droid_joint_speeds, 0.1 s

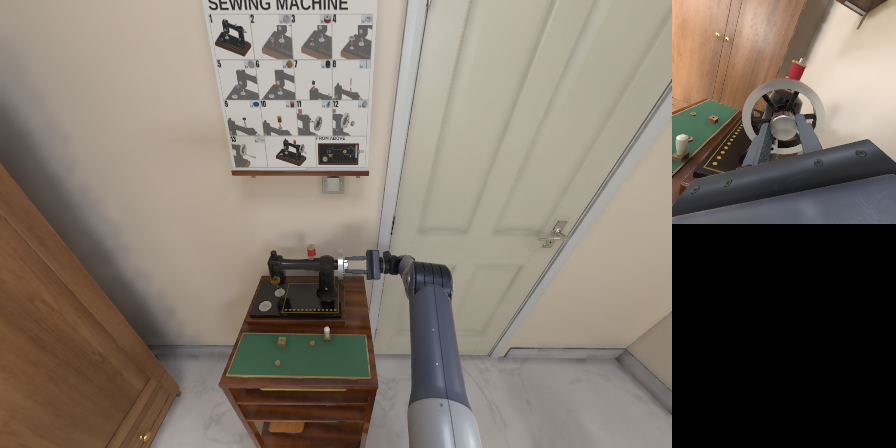R joints 11 80 39 85 99 -160, 684 108 215, 1 100 0, 76 -1 64, 36. Torso joints 522. Base. Head 0 32. Camera 32 153 810, 85 0 -53, 0 -100 0

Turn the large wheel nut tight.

[0.00, -0.01, 0.02, -0.01, 0.00, 0.08, 0.71, 0.000, 0.000, 0.000, 0.00, 0.00, 0.00]
